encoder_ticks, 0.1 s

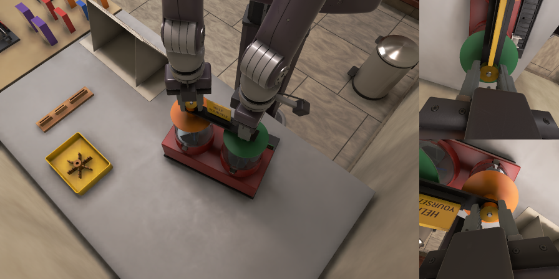R joints -6 28 36 99 0 17 -12, 404 -152 1080, 0 0 -100, 31 -95 0, 30. L joints -28 34 37 79 0 30 -75, 431 -5 1080, 0 0 -100, -98 22 0, 30. Torso joints 948. Base. Camera 756 -5 1667, -42 -12 -90, -27 96 0
1977,2361,2456,3179,2051,2244,1912,30,1735,2437,2469,2945,2054,2388,1191,30,948,0,0,2048

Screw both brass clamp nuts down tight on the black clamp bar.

1978,2363,2455,3178,2047,2250,2216,21,1734,2438,2467,2943,2053,2392,891,21,948,0,0,2048
